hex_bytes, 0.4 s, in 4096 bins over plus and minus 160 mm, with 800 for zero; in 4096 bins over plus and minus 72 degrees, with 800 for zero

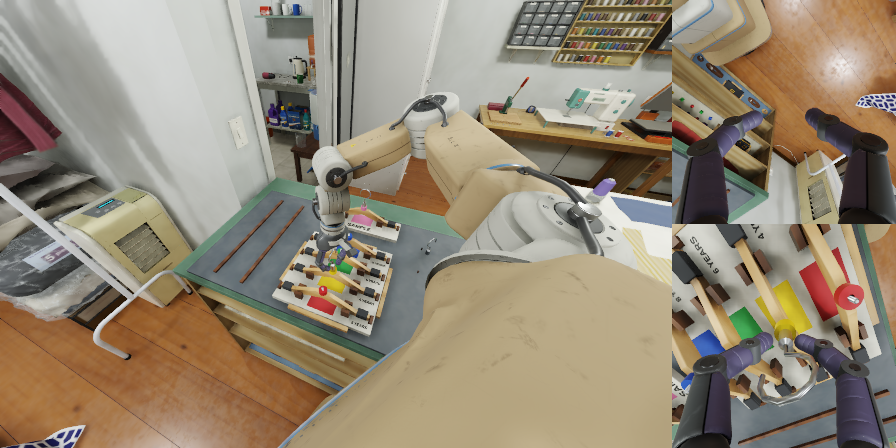R -8 531 396, 0 100 0, -82 0 -57, 20, tips 0 -19 146, 0 18 146. L -434 422 -31, 0 100 -1, -91 0 -42, 41, tips 0 29 146, 0 -29 146. Base. Head -48 43. Camera 650, 0 68 73, 100 0 0

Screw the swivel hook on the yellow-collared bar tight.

8018047FB7FD8012C8D6C800800800800800800800800800800800800AC3800800800800800800800800800800800
